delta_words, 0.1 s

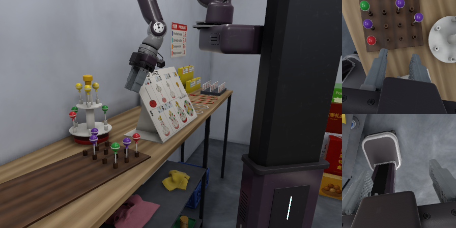R 502 78 1238, 0 100 0, 98 0 22, 94. L -132 164 886, -36 88 -29, -63 0 78, 38. Base. Camera 401, 1 28 96, 100 -3 0

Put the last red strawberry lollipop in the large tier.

R right 0 tipaway 0 L right 24 down 33 near 29 cw 1 tipright 1 B500500500
